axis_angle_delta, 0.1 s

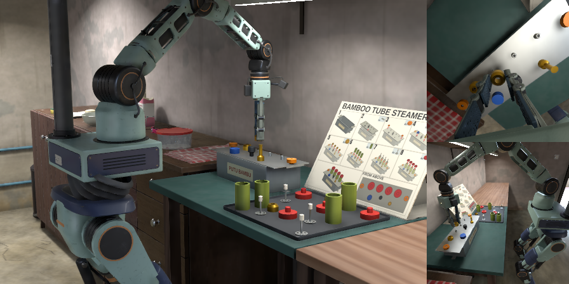R 607 157 942, -1 0 -100, -47 -88 1, 31. Base. Camera -650 -1540 1283, 53 83 -17, 84 -54 -1

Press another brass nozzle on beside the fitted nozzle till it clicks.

position: 0.5 1.0 -1.9; rotation: 0.61 -0.79 -0.04 0.5; gripper: 1.7
base: 0.0 0.0 0.0
